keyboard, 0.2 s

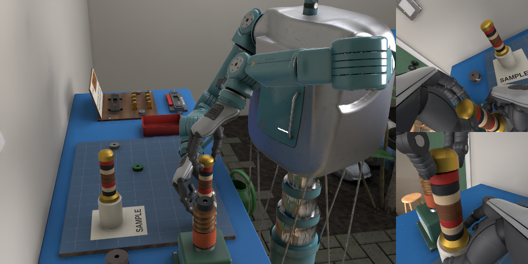R 20 618 892, 49 70 -52, -73 0 -69, 34, tips 15 13 124, 16 79 125, 7 45 63. L 26 488 889, 0 100 0, 77 0 64, 30, tips 16 -24 124, 24 -69 125, 6 -69 125. Base. Camera 696, 1 42 91, 100 -1 0

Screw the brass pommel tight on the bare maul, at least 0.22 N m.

R> x15 L> d1 s1 e22 x16 thumb 1 -15 -6 index -1 8 -2 middle 0 7 -3
